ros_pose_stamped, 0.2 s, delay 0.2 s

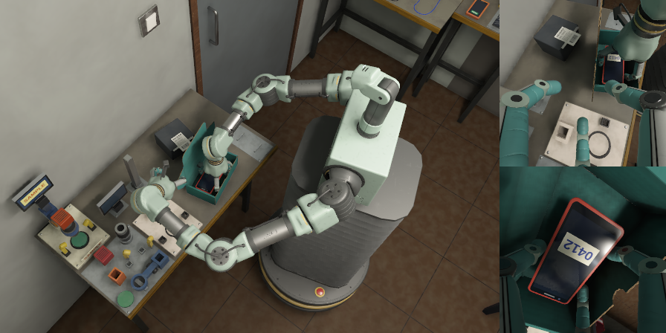R 483 91 35, 0 0 -100, -100 6 0, 83, tips 0 -63 147, 37 22 146, -36 21 146. L 591 239 195, 8 -67 -74, -86 -43 29, 67, tips 0 42 147, 36 -21 147, -36 -21 147. Base. Camera 134 849 1647, 13 -46 -88, -93 -36 5
right_pose: {position: {x: 0.4830, y: 0.0908, z: 0.0348}, orientation: {x: -0.685, y: 0.728, z: -0.003, w: 0.000}}
right_gripper: {position: 0.0827}
right_thumb: {thumb_x: 0.0000, thumb_y: -0.0625, thumb_z: 0.1469}
right_index: {index_x: 0.0375, index_y: 0.0220, index_z: 0.1461}
right_middle: {middle_x: -0.0363, middle_y: 0.0212, middle_z: 0.1460}
left_pose: {position: {x: 0.5911, y: 0.2387, z: 0.1951}, orientation: {x: 0.819, y: -0.448, z: 0.207, w: 0.294}}
left_gripper: {position: 0.0674}
left_thumb: {thumb_x: 0.0000, thumb_y: 0.0422, thumb_z: 0.1465}
left_index: {index_x: 0.0358, index_y: -0.0209, index_z: 0.1466}
left_middle: {middle_x: -0.0358, middle_y: -0.0209, middle_z: 0.1466}
base: {forward: 0.0000, left: 0.0000, turn_left: 0.000}

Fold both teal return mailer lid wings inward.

right_pose: {position: {x: 0.4829, y: 0.0900, z: 0.0528}, orientation: {x: -0.685, y: 0.728, z: -0.003, w: 0.000}}
right_gripper: {position: 0.0823}
right_thumb: {thumb_x: 0.0000, thumb_y: -0.0633, thumb_z: 0.1463}
right_index: {index_x: 0.0374, index_y: 0.0222, index_z: 0.1461}
right_middle: {middle_x: -0.0361, middle_y: 0.0209, middle_z: 0.1460}
left_pose: {position: {x: 0.5911, y: 0.2390, z: 0.1951}, orientation: {x: 0.819, y: -0.448, z: 0.207, w: 0.293}}
left_gripper: {position: 0.0678}
left_thumb: {thumb_x: 0.0000, thumb_y: 0.0422, thumb_z: 0.1467}
left_index: {index_x: 0.0362, index_y: -0.0213, index_z: 0.1468}
left_middle: {middle_x: -0.0362, middle_y: -0.0213, middle_z: 0.1468}
base: {forward: 0.0000, left: 0.0001, turn_left: 0.000}
